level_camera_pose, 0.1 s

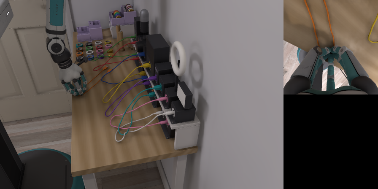R -307 665 922, 20 98 5, -9 7 -99, 8, tips 0 -13 147, 12 -4 147, 8 10 147, -7 9 146, -11 -4 146. Base. Camera 682, -1 60 80, 100 2 0
R423666480520598505491507401008t500500500i500500500m500500500r500500500l500500500 B500500500

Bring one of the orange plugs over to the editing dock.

R424667478520598505491507401011t500501499i499501499m500499499r497505503l495505502
